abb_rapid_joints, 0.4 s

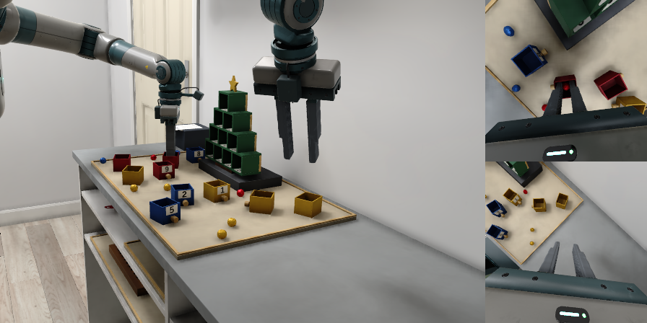R joints -29 138 -8 113 -31 20 -40, 562 -438 207, 31 22 -93, 58 -82 0, 34. L joints 80 41 -98 105 -101 78 39, 577 209 35, 0 0 -100, -45 -90 0, 18. Torso joints 697. Base. Camera 85 -1043 395, 49 83 -26, 86 -50 3
T_ROB_R: MoveAbsJ [-28.5,138.3,-8.2,113.3,-31.0,20.0,-39.6], vmax, fine, tool0;
T_ROB_R: g_MoveTo 34.0;
T_ROB_L: MoveAbsJ [80.3,41.1,-97.8,105.1,-101.0,78.2,39.3], vmax, fine, tool0;
T_ROB_L: g_MoveTo 18.5;
Set_torso [697.5];
Set_base [0.0,0.0,0.0];

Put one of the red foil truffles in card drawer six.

T_ROB_L: MoveAbsJ [79.8,40.9,-97.9,104.8,-101.5,77.8,39.7], vmax, fine, tool0;
T_ROB_L: g_MoveTo 33.5;
Set_base [0.0,-0.1,0.0];
